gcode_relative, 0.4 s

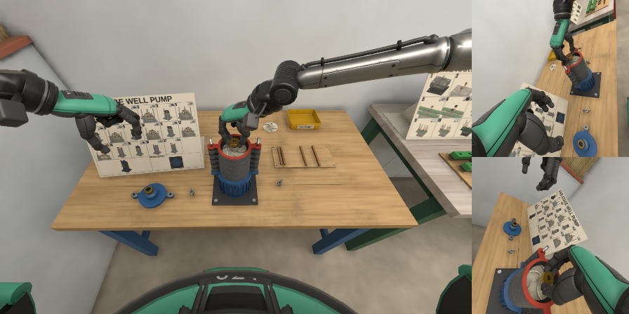R 448 4 255, 0 -1 -100, 51 86 -1, 19, tips 16 30 124, 24 63 125, 6 64 125, -10 42 56, -22 41 51. L 389 271 319, -1 0 -100, -71 70 0, 56, tips 15 -11 124, 24 -82 125, 6 -82 126, -10 -40 66, -21 -39 59. Base. Head 0 49. Camera 98 0 621, 62 0 -78, 0 -100 0

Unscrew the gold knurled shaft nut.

T1 G91 G1 X0.5 Y-0.9 Z-0.7 A-0.3 B-0.2 C34.4 S3.7
T2 G91 G1 X0.0 Y0.0 Z0.0 A0.0 B0.0 C0.0 S57.1
